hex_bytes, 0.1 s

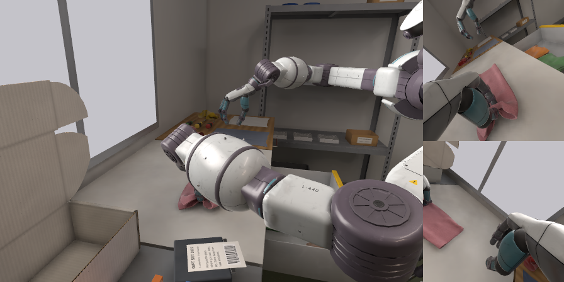R 98 281 1143, -10 99 0, -99 -10 3, 32, tips 21 32 153, 30 84 155, 6 84 155. L -30 438 766, 1 100 5, -16 5 -99, 0, tips 23 -51 150, 29 -73 154, 6 -70 153. Base. Camera 1273, 0 31 95, 100 -1 0

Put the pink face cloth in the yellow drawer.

800800800800800800BA88008008008008008008008008008057EE79E8017FE7F1FFF800800800800800800800800800800800800
